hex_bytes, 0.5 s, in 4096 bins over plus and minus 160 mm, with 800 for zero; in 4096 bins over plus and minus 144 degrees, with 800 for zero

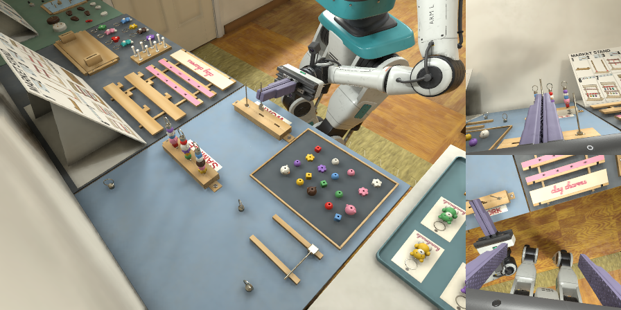R 35 303 824, 0 100 0, -30 0 95, 128. L 35 482 593, -72 -26 -64, -66 0 75, 1. Base. Camera 565, -6 77 64, 100 8 0

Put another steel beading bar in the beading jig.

8008008008008008000007987FA7ED8077F7804FEF800800800
